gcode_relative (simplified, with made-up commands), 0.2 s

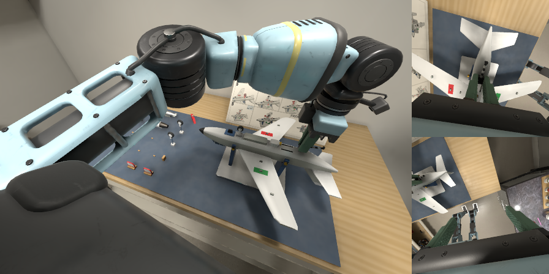R 421 -304 364, 0 0 -100, 0 -100 0, 110. L 554 -59 177, 0 0 -100, -99 -13 0, 12. Base. Head 29 46. Camera 192 39 491, 61 33 -72, 48 -88 0

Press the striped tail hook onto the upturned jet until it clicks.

T2 G91 G1 X0.0 Y-0.5 Z0.0 A0.0 B0.0 C0.0 S0.3
